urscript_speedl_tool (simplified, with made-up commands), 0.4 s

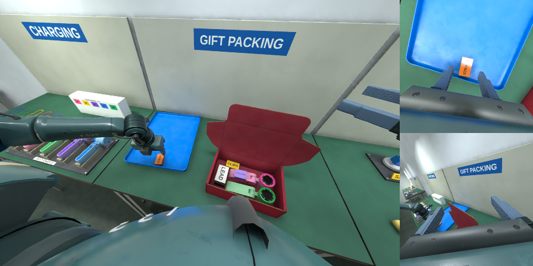R 328 141 242, -51 8 86, 86 1 51, 110. L -193 475 357, 2 97 25, 100 0 -6, 56. Base. Camera 1353, 0 70 71, 100 0 0

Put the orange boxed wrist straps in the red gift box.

right: speedl(in_tool([0.000, 0.000, 0.000, 0.00, 0.00, 0.00]), a=5)
right: rq_move(0)
left: speedl(in_tool([-0.017, 0.001, 0.115, 0.00, -0.02, -0.01]), a=5)
left: rq_move(138)
set_base([0.000, 0.000, 0.000])
